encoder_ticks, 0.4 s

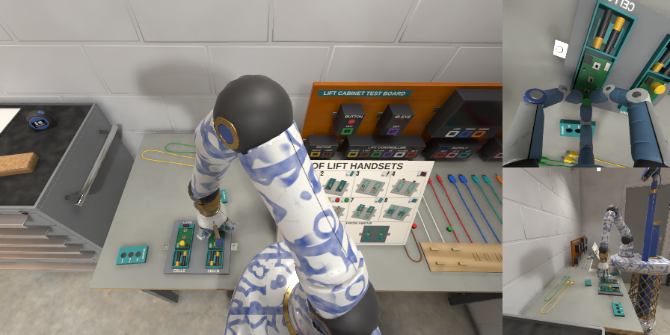R joints -39 36 9 127 -16 18 -17, 301 266 44, -1 1 -100, 19 98 0, 12, tips 0 -14 132, 13 7 132, -11 6 132. Torso joints 580. Base. Camera 12 151 794, 58 0 -82, 0 -100 0
1600,2459,2152,3488,1869,2257,1851,12,0,-14,132,13,7,132,-11,6,132,580,0,0,2048

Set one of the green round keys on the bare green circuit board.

1589,2474,2146,3472,1867,2274,1857,0,0,-11,130,8,5,128,-7,3,129,580,0,0,2048
